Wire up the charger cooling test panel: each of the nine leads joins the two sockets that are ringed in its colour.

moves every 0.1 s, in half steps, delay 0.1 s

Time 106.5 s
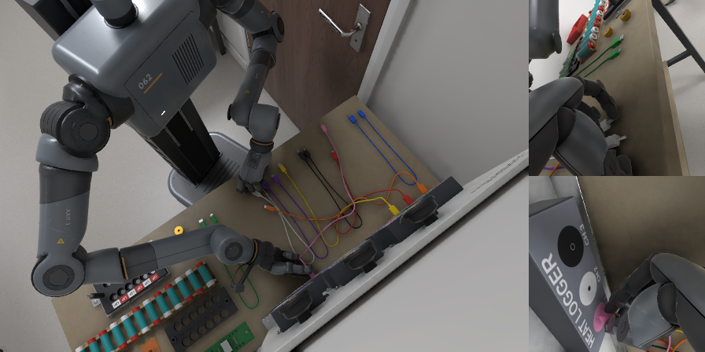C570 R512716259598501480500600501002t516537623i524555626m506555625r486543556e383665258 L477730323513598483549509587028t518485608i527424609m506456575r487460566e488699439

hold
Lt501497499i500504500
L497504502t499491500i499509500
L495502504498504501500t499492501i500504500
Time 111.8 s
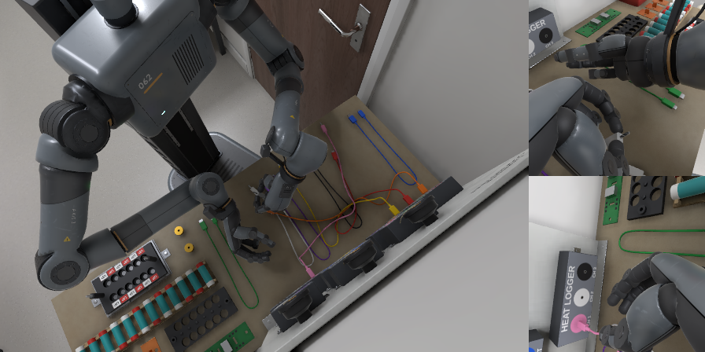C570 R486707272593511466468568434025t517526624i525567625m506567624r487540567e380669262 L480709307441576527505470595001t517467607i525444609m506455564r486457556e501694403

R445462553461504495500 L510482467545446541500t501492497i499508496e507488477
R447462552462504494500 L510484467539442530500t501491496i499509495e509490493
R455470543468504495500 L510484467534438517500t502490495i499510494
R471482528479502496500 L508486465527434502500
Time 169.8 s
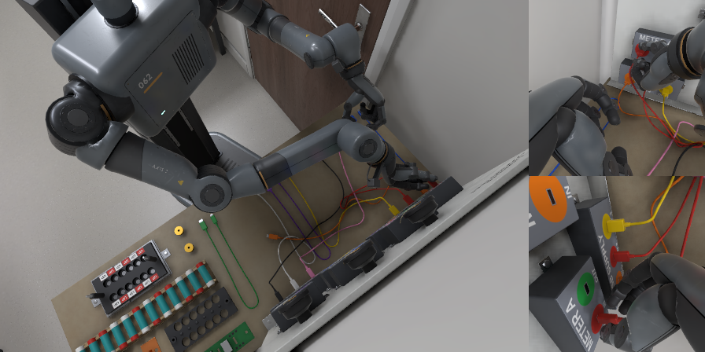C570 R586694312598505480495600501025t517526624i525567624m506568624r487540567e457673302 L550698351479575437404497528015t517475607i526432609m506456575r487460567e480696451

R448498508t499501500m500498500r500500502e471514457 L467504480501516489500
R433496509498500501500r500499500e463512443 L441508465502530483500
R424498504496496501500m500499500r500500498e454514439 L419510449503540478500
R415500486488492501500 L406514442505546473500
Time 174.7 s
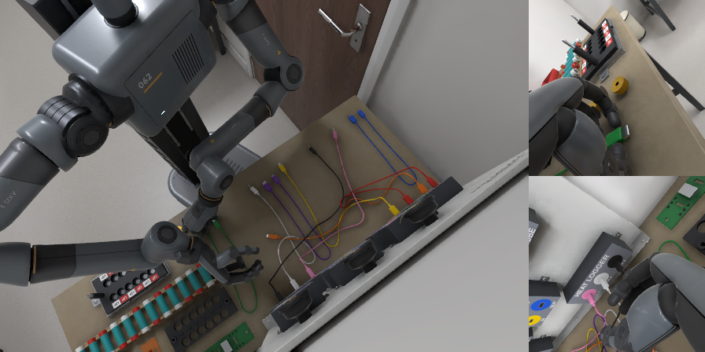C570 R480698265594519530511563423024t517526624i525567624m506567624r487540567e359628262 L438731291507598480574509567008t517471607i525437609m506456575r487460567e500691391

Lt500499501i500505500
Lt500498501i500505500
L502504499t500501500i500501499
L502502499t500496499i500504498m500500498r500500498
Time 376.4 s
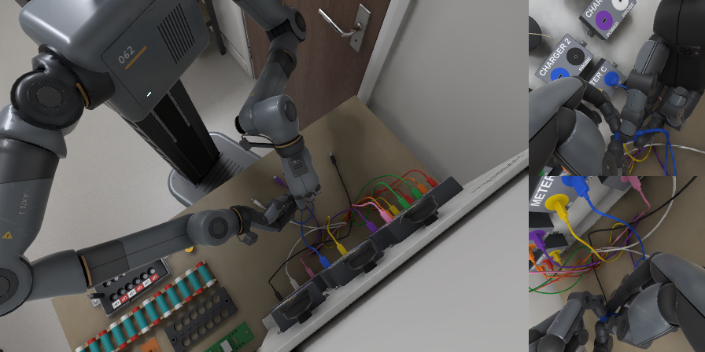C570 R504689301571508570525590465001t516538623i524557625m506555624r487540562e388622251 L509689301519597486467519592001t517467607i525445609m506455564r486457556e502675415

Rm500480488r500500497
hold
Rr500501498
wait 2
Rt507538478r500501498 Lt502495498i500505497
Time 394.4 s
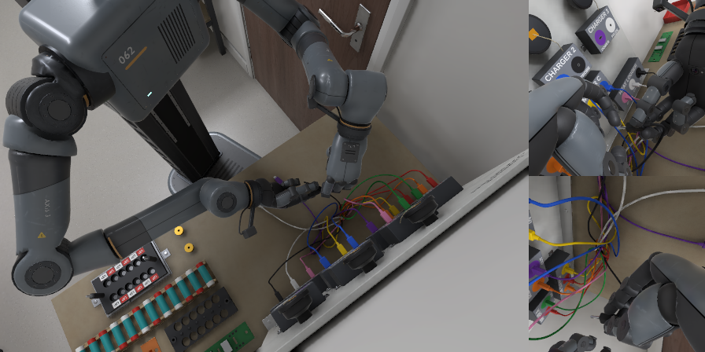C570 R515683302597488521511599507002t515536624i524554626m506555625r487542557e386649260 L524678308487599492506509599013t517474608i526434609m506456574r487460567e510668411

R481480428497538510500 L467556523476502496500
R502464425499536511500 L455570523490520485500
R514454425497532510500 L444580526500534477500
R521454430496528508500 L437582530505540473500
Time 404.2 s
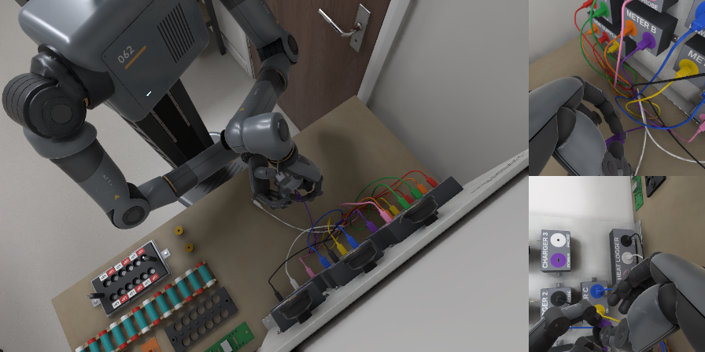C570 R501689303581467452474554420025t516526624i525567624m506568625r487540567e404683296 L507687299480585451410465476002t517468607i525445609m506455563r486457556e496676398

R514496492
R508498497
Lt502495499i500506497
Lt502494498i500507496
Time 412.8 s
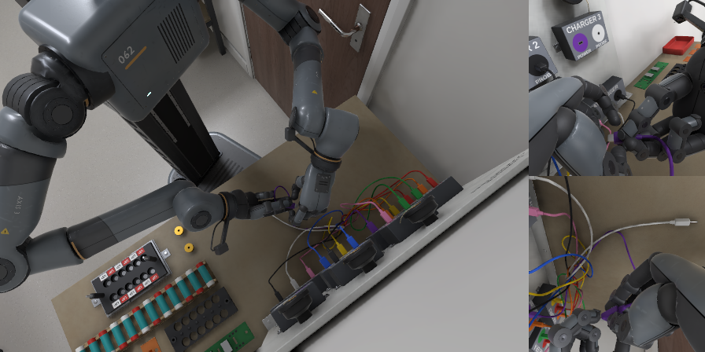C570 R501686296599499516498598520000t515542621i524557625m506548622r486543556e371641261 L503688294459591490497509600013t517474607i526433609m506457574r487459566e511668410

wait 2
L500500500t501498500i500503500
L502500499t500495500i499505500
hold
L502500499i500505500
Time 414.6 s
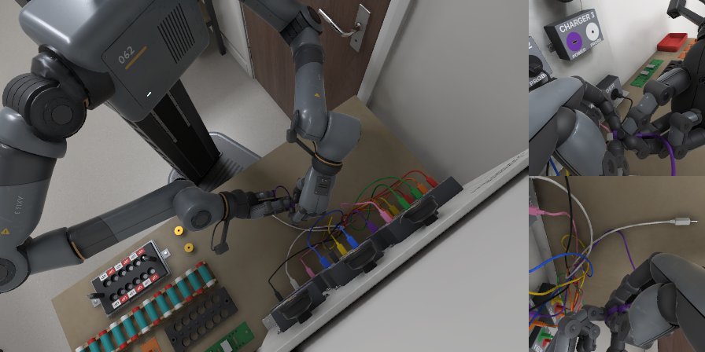C570 R501686296599498516498598520000t515543621i524557625m506548622r486543556e371642261 L503689294461592493502508600000t517467607i525444608m506457571r487459562e511667408

Lt502489495m500500497
Rt507533482 Lm500500497r500499497
R498502501t505523489i499483493m500493495r500499502
R498502504t503502499i500498498m500507500r500499505 Lm500499498r500499498
R497502505t502486502i501508499m500518502r500497507
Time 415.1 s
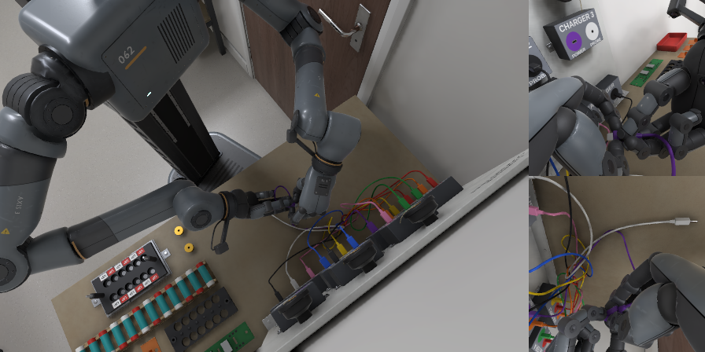C570 R501686296599498515498598520000t515542621i524558625m506549622r486543557e371642261 L503689294461592494502508600000t517467607i525444609m506457566r487458558e511667408

R494504505t502483502i501509499m500517502r500499506 Lt502493497i500508495m500499498r500499499
R484504500t501483502i501510500m500513502r500499506 Lt502497499i500505497m500499498r500499499
R475502494499498498500t500493501i500504500m500505501 L500500500
R475504491491494495500m500501500
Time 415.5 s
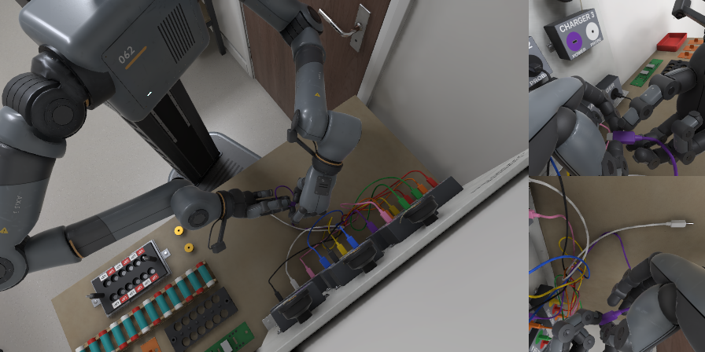C570 R498687297599499516498598520025t517526623i525568624m506567624r487541565e370642261 L504689294461592493502508600001t516467607i525444608m506455563r486457557e511667408

R484504490480488488500t500502500i500499500
R492502486472482484500
R499502486468480482500
R502504486467478480500
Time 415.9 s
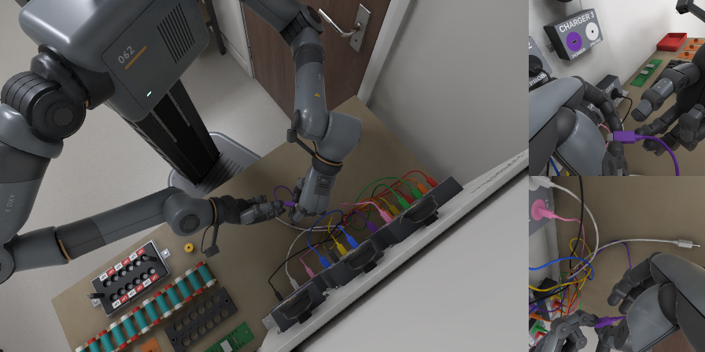C570 R495688294596493526506600504024t517526623i525567624m506567624r487541567e365639262 L504689294461592493502508600002t517468607i525444608m506455563r486457556e511667408

R500502487467478480500
R499502486468480482500
R500500487471480482500
R500500490476484486500
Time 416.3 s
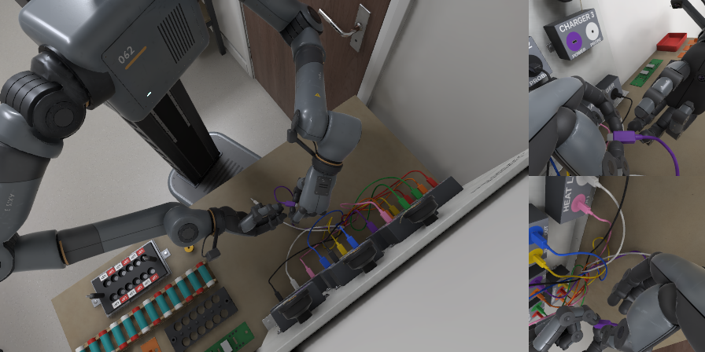C570 R495688292589489543521596482024t517527623i525567624m506567624r487541567e364640263 L504689294461592493502508600002t517468607i525444608m506455563r486457556e511667408

R499502493483490491500
R502500496491494495500 L500500500
R502498499
hold
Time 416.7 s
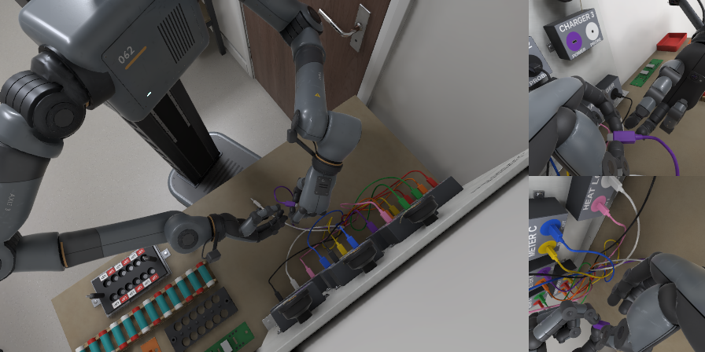C570 R495688291585488551529592473024t517527623i525567624m506567624r487541567e363641264 L504689294461592493502508600002t517468607i525444608m506455563r486457556e511667408

hold
R502500503
R507500505500500503500
R513498510499500506500
R517496515498500507500
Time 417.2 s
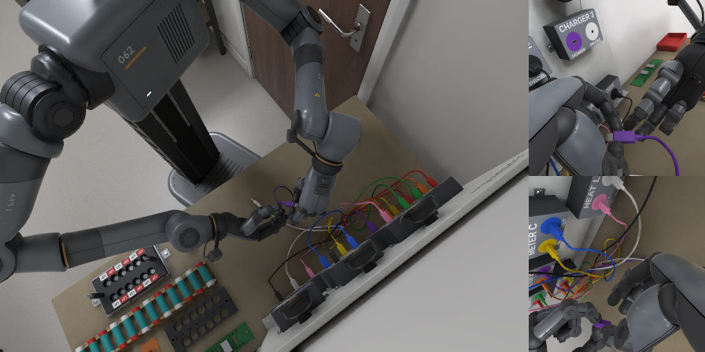C570 R496688291585489551527592473024t517527623i525567624m506567624r487541567e364641263 L503689294461592493502508600002t517468607i525444608m506455563r486457556e511667408

R518496516498500507500
R515496516499500508500
R510498510
R507498505500500503500
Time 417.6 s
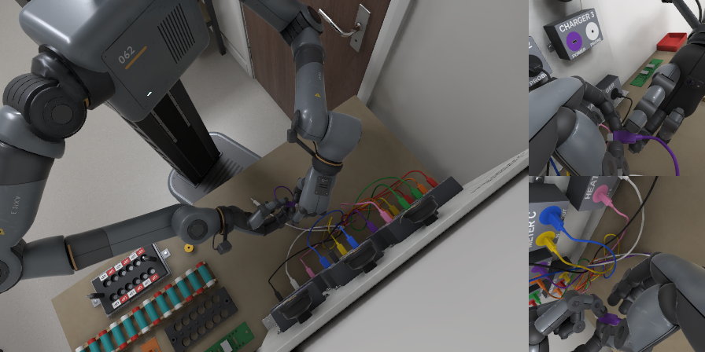C570 R500687295586494551523593472024t517527623i525567624m506567624r487541567e370638260 L504689294461592493502508600002t517468607i525444608m506455563r486457556e511667408

R502500503
hold
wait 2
Rt500504500i500496500m500495500
hold
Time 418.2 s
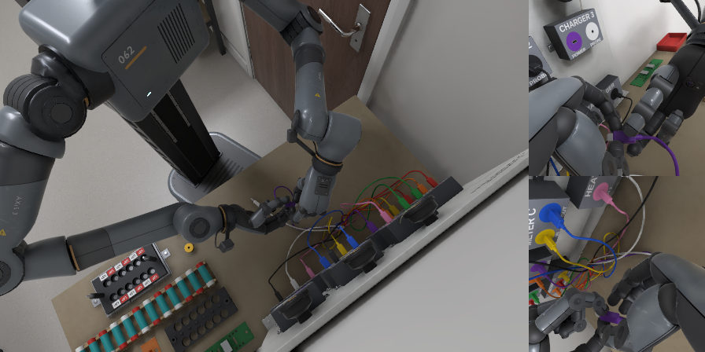C570 R500687295586495551522593472024t517527623i525567624m506567624r487541567e372637259 L504689294461592493502508600002t517468607i525444608m506455563r486457556e511667408

Rt500504500i500496500m500495500
Rt500503500i500496500m500495500
Rt500503500i500496500m500495500
Rt500503500i500495500m500495500
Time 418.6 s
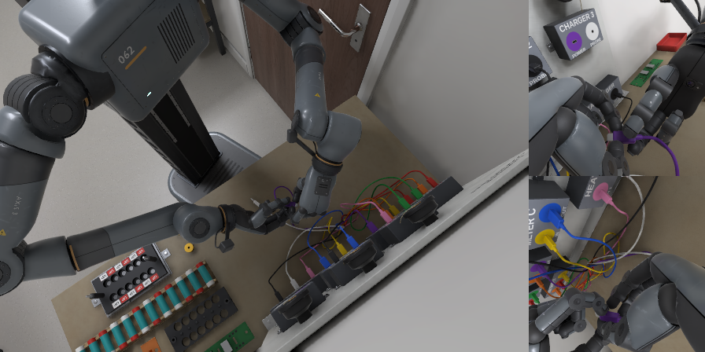C570 R500688295586495551522594472014t517531623i525563625m506561624r487541567e372637259 L504689294461592493502508600002t517468607i525444608m506455563r486457556e511667408

Rt500504500i500495500m500495500
Ri500495500m500495500
R500500500t500504500i499495500m500499500
Rt500499500i499494500
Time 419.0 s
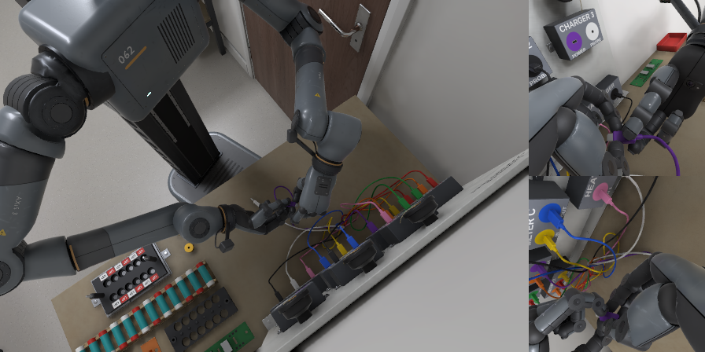C570 R500688295586495551522594472006t517534624i524558625m506556625r487541567e372637259 L504689294461592493502508600002t517468607i525444608m506455563r486457556e511667408

Rt500508497i500495498m500495497
Rt502524490i499488494m500487493r500500497
Rt505538481i499481490m500481489 Lt502494498i500504499
Rt506540478i498479489m500480488r500500497
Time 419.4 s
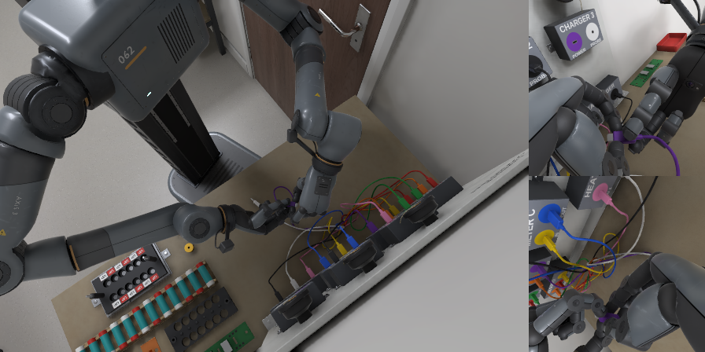C570 R500688295586495551522594472003t517536623i524556625m506555624r487541566e372637259 L504689294461592493502508600002t517468607i525444608m506455563r486457556e511667408

Rr500500497
Rt506538479r500500497
Rt506537479r500500497
Ri498478489r500500497
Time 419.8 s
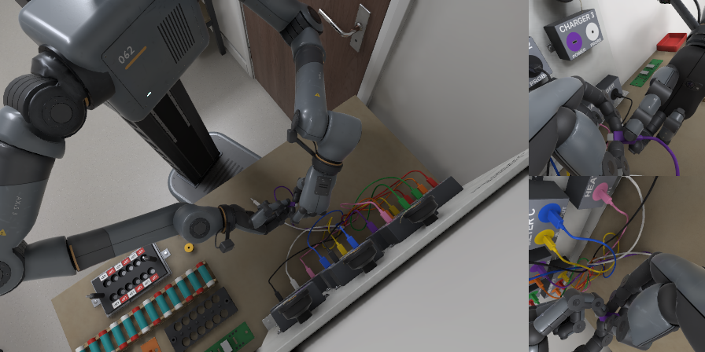C570 R500688295586495551522594472001t517538623i524556625m506555624r487541562e372637259 L504689294461592493502508600002t517468607i525444609m506455563r486457556e511667408

R500500500
Rm500479488r500501497
hold
hold
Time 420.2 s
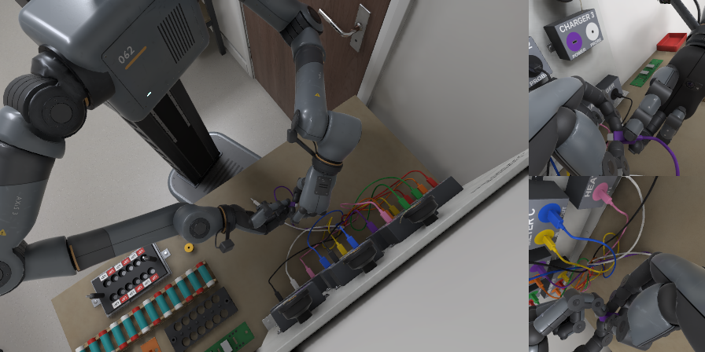C570 R500688295586495551522594472001t517538623i524556625m506555624r487541559e372637259 L504689294461592493502508600002t517468607i525444609m506455563r486457556e511667408

Rr500501499 Lt501497499i500502499
Lt500501500i500501500
Li500499500
Lt500502500i500498500
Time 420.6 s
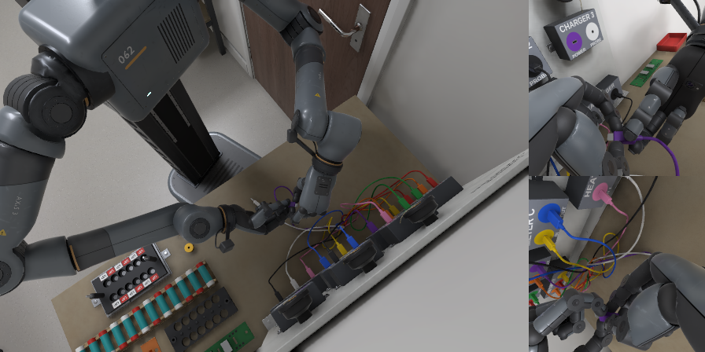C570 R500688295586495551522594472001t517538623i524556625m506555625r486542557e372637259 L504689294461592493502508600003t517469607i525444609m506455563r486457556e511667408

Lt500502500i500497500
Lt500503500i500497500
Lt500506500i501490500m500501504r500501504
Lt501504500i501489500m500502507r500501505
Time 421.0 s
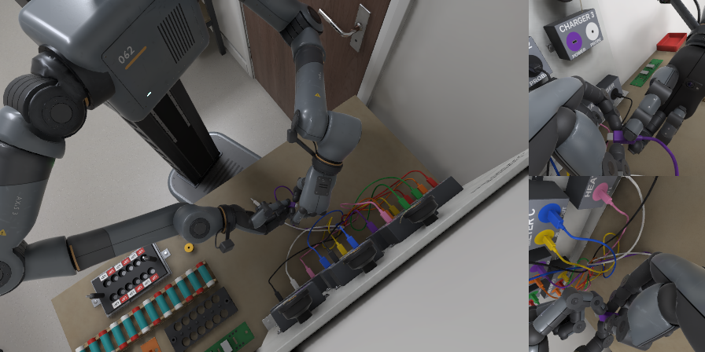C570 R500688295586495551522594472001t517538623i524556625m506555625r486542557e372638259 L504689294461592494502508600007t516471607i525441608m506455563r486457556e511667408

Lt501502500i501492500m500501508r500501505
Li500499501m500500507r500501505
L500498500m500500505r500501505
L500496500i500502500m500500503r500501504
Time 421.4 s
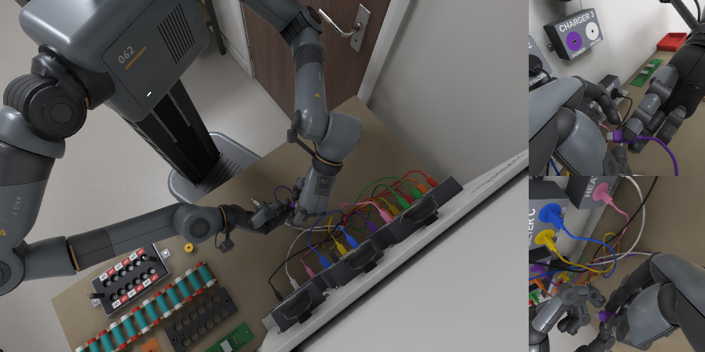C570 R500688295586495551522593472001t517538623i524556625m506555625r486542557e372638259 L504689294461592494502508600014t517474607i526432609m506456572r487459563e511667408

L506486501
L512470503
L515464503
L514468502
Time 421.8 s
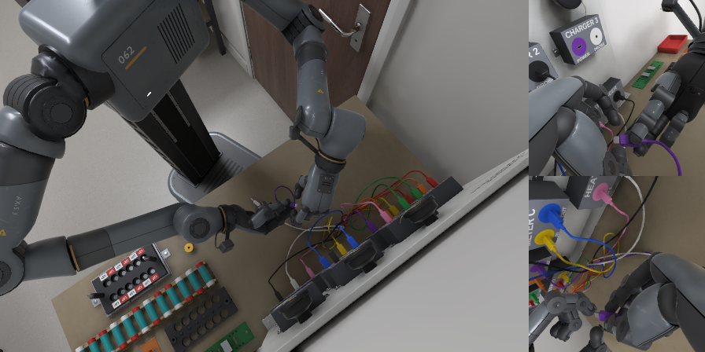C570 R500688295586495551522594472001t517538623i524556625m506555625r486542557e372638259 L505685294461592493502508600013t517474607i526433609m506456574r487460566e513666408

L508480501
hold
hold
hold
R494498489502506503500 L501498507502502499500t500499500i500501500
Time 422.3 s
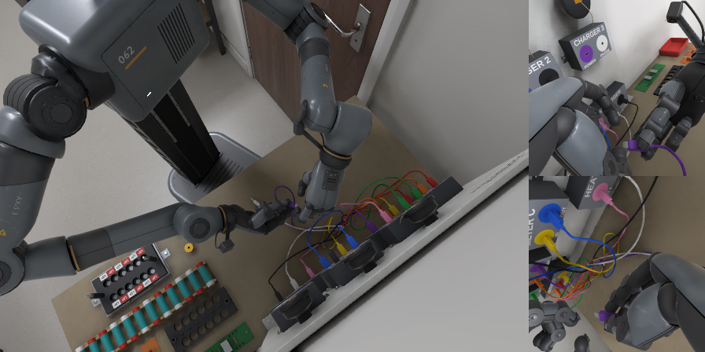C570 R500688295586495551522594472001t517538623i524556625m506555625r486542557e372638259 L507681294461592494502508600013t517474607i526433609m506456574r487460566e514664407

R489496476505512503500 L498496514505504496500t501495499i500505498m500500498r500500499
R477492455509522508500 L497492525508508494500t500498500i500502499m500500501r500500501
R470488437513532510500 L496488534511510491500t500500501i500499501m500500501
R470482430514538512500 L497486538514510489500r500500501
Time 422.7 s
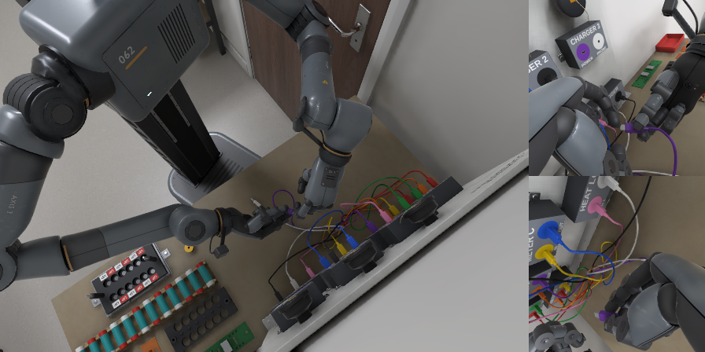C570 R498687290590496543516595474001t517538623i524556625m506555625r486542557e368635259 L507680298463593498506505600009t518472607i526436607m506456574r487460566e515663408

R477478429514538512500 L495486539514510489500
R492466435516538510500 L495488539514512489500
R507456441516536510500t507537480m500479487 L494492538513514490500
R518450445514534512500 L484504528508516491500
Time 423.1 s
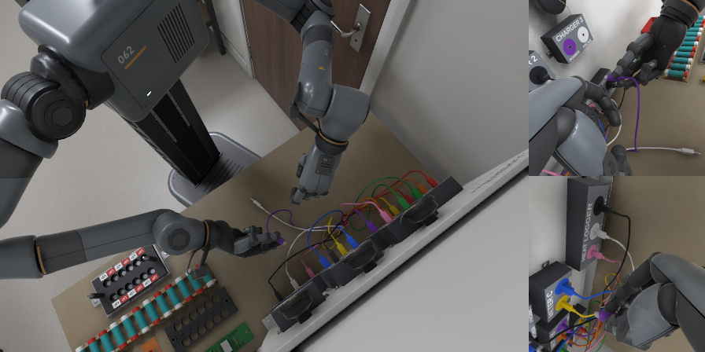C570 R493682273599501516502599483001t517538623i524556625m506555625r486542557e364626260 L506678306471595510513494599011t518473608i526434609m506456575r487460567e519659411

R521450450513532510500 L473518514503520495500
R522460454509524508500 L459538499497526500500
R520474461507516505500 L448554485491530502500
R513488472502508503500 L440564479490530503500
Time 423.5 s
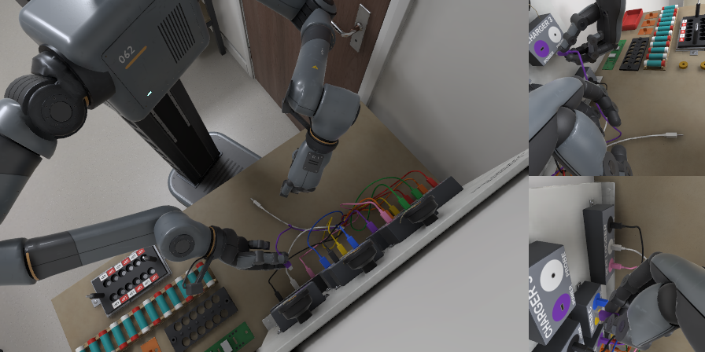C570 R497672262600508494492599494001t517538623i524556625m506554625r486542557e368618257 L501682310478596516528491596011t518473608i526434609m506456575r487460567e518659411

R509498483501504502500 L440566479490532503500
L442564482487528500500
L449562487483520495500
L462560494480506485500
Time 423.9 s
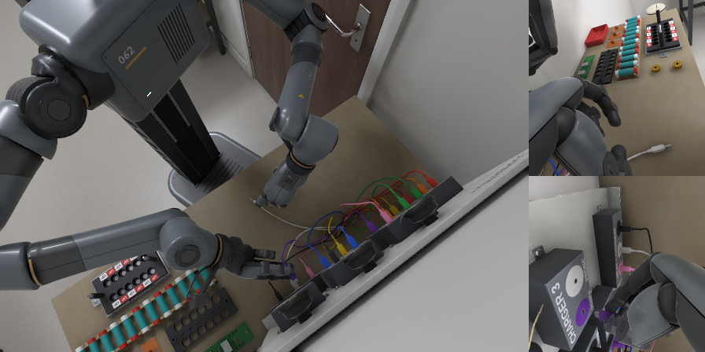C570 R500671257599509490490599496001t517538623i524556625m506554625r486542557e370618256 L488696305480597513549499587011t518473608i526434609m506456575r487460567e513664407

L473558501476490473500
L481558508473480466500
L486556508473476463500
L488556507476480470500
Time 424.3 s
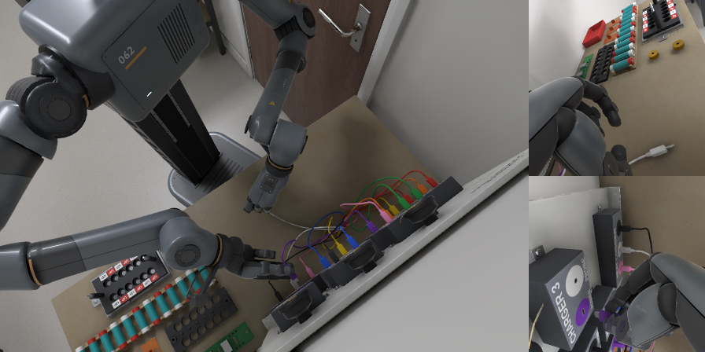C570 R500671257599509490490599496001t517538623i524556625m506554625r486542557e370618256 L482709304497600496546505588011t518473608i526434609m506456575r487460567e507672415

L491554505484486480500
L497542502
L500526500498498497500
L501512502499500498500
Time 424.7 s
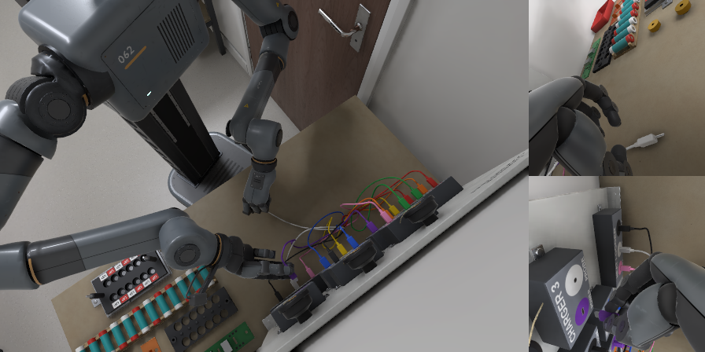C570 R499671257599509490490599496001t517538623i524556625m506554625r486542557e370618256 L481720305514598485537509592011t518473608i526434609m506456575r487460567e497678422

L500504500
L500500500
hold
R502500499 L500500500t500499500i500501500
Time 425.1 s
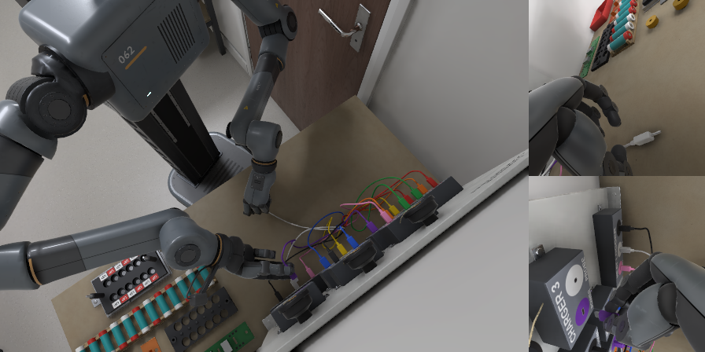C570 R499671257599509490490599496001t517538623i524556625m506554625r486542557e370618256 L481721305515598484538509592011t518473608i526434609m506456575r487460567e496678422

R503500495500500497500 L494508505
R505500491501500494500 L486518508500502500500
R507500489501500494500 L480528511500504500500
R509502485 L480534511500504500500
